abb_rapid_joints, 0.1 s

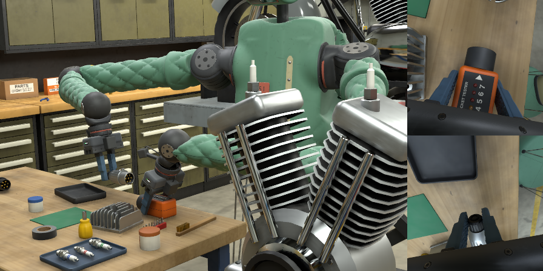R joints 28 85 -37 135 -95 75 -23, 513 -394 80, 7 20 -98, -94 33 0, 23. L joints 68 19 -84 110 -101 69 -21, 571 -211 20, -16 -44 -89, -95 32 1, 58. Torso joints 699. Camera 1997 638 517, -89 -43 -18, -43 90 -3
T_ROB_R: MoveAbsJ [28.2,84.8,-37.0,135.2,-95.1,75.4,-23.3], vmax, fine, tool0;
T_ROB_R: g_MoveTo 23.4;
T_ROB_L: MoveAbsJ [67.9,18.9,-84.4,110.4,-100.9,69.3,-20.7], vmax, fine, tool0;
T_ROB_L: g_MoveTo 57.7;
Set_torso [698.7];

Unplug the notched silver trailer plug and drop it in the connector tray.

T_ROB_R: MoveAbsJ [28.6,92.3,-35.6,134.7,-88.1,72.2,-27.9], vmax, fine, tool0;
T_ROB_R: g_MoveTo 0.0;
T_ROB_L: MoveAbsJ [67.9,18.9,-84.4,110.4,-100.9,69.4,-20.7], vmax, fine, tool0;
T_ROB_L: g_MoveTo 84.6;
